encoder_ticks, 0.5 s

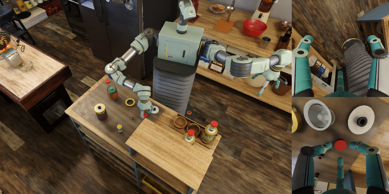R joints 73 30 -84 105 111 -112 49, 463 -110 55, 0 0 -100, 46 89 0, 52, tips 0 -34 147, 29 17 147, -29 17 147. L joints 115 20 77 114 -82 -101 60, 163 587 281, 0 0 -100, 96 -27 0, 142, tips 0 82 147, 71 -41 147, -71 -41 147. Torso joints 383. Base. Camera 1181 175 1221, -58 -22 -79, -34 94 -1
2880,2384,1091,3248,3316,776,2601,52,0,-34,147,29,17,147,-29,17,147,3362,2281,2921,3340,1118,895,2733,142,0,82,147,71,-41,147,-71,-41,147,383,0,0,2048

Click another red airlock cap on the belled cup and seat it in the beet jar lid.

2835,2377,1091,3225,3259,801,2572,52,0,-34,146,30,17,147,-30,17,146,3362,2281,2921,3340,1118,895,2733,142,0,82,147,71,-41,147,-71,-41,147,383,0,0,2048
